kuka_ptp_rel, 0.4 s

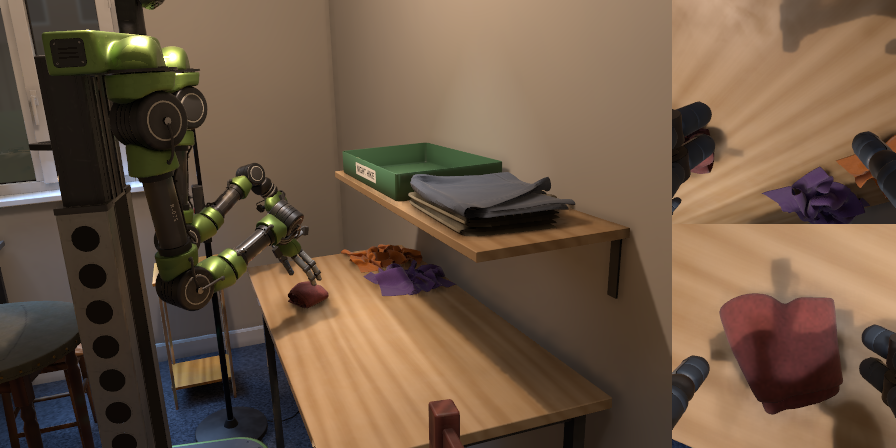R joints -43 -1 111 36 -83 92, 386 133 88, 35 22 -91, 58 -81 3, 99, tips 0 -59 146, 12 58 147, -12 57 147. L joints 46 -16 135 16 -79 -169, 356 396 140, 24 -26 -94, 69 73 -2, 90, tips 0 54 145, 12 -54 146, -12 -53 147. Torso joints 608. Base. Camera 322 -1433 670, 11 96 -27, 99 -13 -6

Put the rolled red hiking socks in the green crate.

R: PTP_REL {A1 1.41, A2 -1.01, A3 0.24, A4 1.86, A5 1.12, A6 -1.97}
R: GRIP(99.1)
L: GRIP(90.1)
